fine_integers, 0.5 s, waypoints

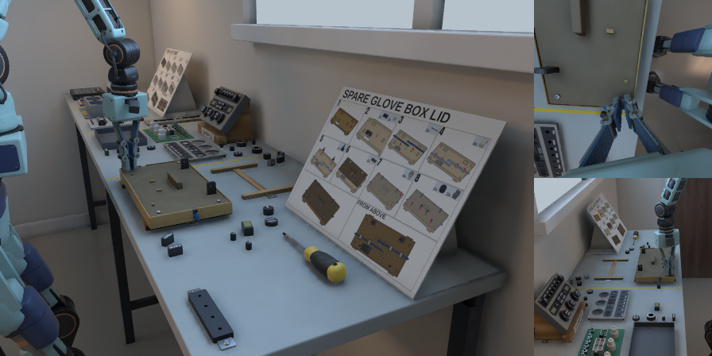R 333 46 57, -4 6 -100, -94 -34 1, 8. Base. Camera 143 -1172 422, 41 85 -33, 90 -44 -1
33299,4636,5729,-25453,17910,998,753,0,0,0

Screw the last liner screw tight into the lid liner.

33292,4544,5629,-11912,29238,920,536,16,-23,-1
